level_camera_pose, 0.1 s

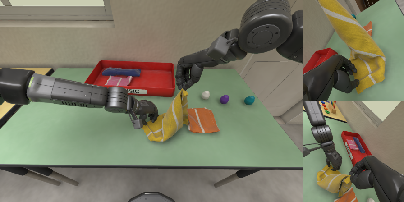R 107 264 306, -6 100 -6, -64 0 77, 0, tips 13 45 122, 22 56 126, 4 52 125, -13 49 122, -27 51 109. L -11 479 316, 3 100 1, -83 3 -55, 19, tips 15 -30 124, 21 -64 125, 4 -64 125, -13 -64 122, -27 -67 110. Base. Head 0 40. Camera 516, 0 73 68, 100 0 0
R527566327494600494436500577000t500500500i500500500m500500500r500500500l500500500 L497620329503600501417503445019t500500500i500500500m500500500r500500500l500500500 B500500500 E500500

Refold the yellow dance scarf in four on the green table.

R527566327494600494436500577001t503508497i499492497m500498499l499501500 L497620329502600501417502444030t500505500i500495500m500495500r500495500l500495500
